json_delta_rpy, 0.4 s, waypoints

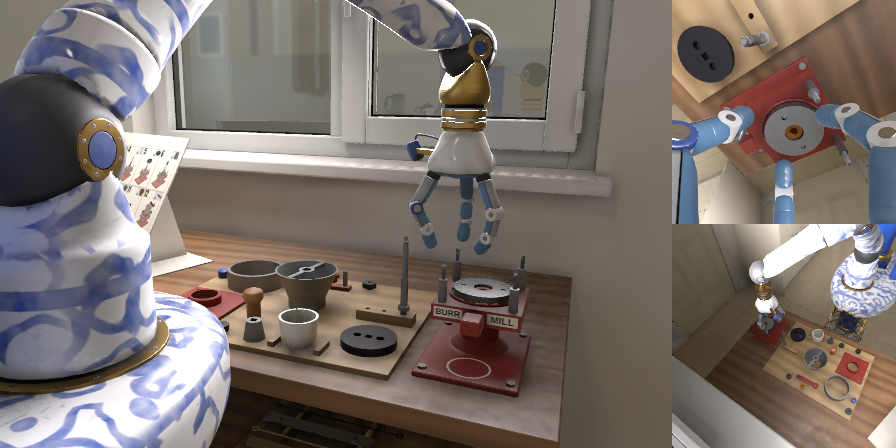R 510 -229 157, 0 -1 -100, 52 -85 1, 61, tips 0 -37 146, 34 20 147, -33 19 147. Camera -244 -387 352, 89 41 -23, 42 -91 0

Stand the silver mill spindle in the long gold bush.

{"arm": {"position": {"x": 7.8, "y": 52.1, "z": 19.7}, "rotation": {"roll": 0.5, "pitch": 0.2, "yaw": 0.0}, "grip": 0.18, "thumb": {"thumb_x": 0.0, "thumb_y": 18.0, "thumb_z": 0.0}, "index": {"index_x": -17.6, "index_y": -9.6, "index_z": 0.1}, "middle": {"middle_x": 17.1, "middle_y": -9.5, "middle_z": 0.0}}}
